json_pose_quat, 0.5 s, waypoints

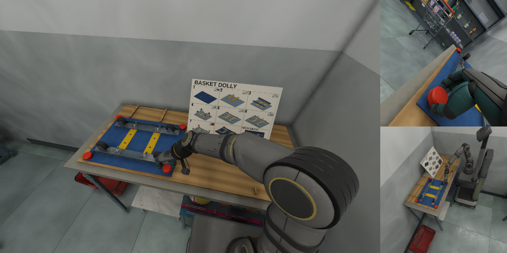R 307 332 936, 1 2 -100, 1 100 2, 30, tips 12 17 104, 20 60 105, 4 59 105. Base. Head 11 45. Camera 19 175 1495, 69 14 -71, 19 -98 0
{"arm": {"position": [0.307, 0.332, 0.936], "rotation": [0.005, 0.004, 1.000, 0.011], "gripper": 0.030, "thumb": [0.012, 0.017, 0.104], "index": [0.020, 0.060, 0.105], "middle": [0.004, 0.059, 0.105]}, "base": [0.000, 0.000, 0.000], "head": [0.194, 0.786]}

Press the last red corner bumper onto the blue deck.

{"arm": {"position": [0.308, 0.332, 0.935], "rotation": [0.006, 0.003, 1.000, 0.012], "gripper": 0.014, "thumb": [0.014, 0.045, 0.096], "index": [0.018, 0.044, 0.100], "middle": [0.005, 0.046, 0.100]}}
